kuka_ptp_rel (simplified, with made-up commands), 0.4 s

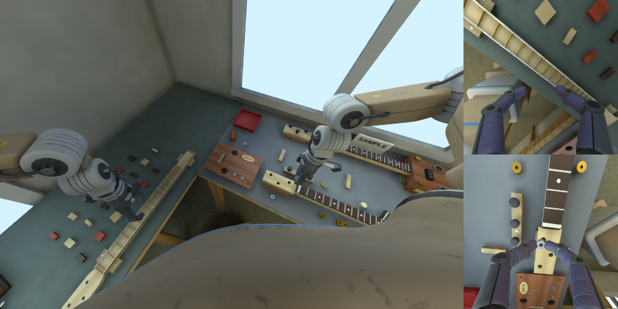R joints 83 56 -110 127 -71 -19 16, 260 -326 96, 0 0 -100, -79 61 0, 9, tips 0 -13 146, 0 13 146. L joints 89 37 -115 120 -68 -14 -9, 295 250 102, 0 0 -100, 100 0 0, 47, tips 0 32 146, 0 -32 146. Torso joints 650. Base. Head -14 57. Camera 83 -18 646, 52 -13 -84, -25 -97 0

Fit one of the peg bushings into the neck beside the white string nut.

R: PTP_REL {A1 -2.22, A2 -2.80, A3 -0.25, A4 -1.49, A5 1.54, A6 -1.83, A7 4.09}
R: GRIP(0.0)
L: PTP_REL {A1 0.04, A2 0.02, A3 0.01, A4 0.07, A5 -0.03, A6 0.01, A7 0.05}
L: GRIP(47.5)
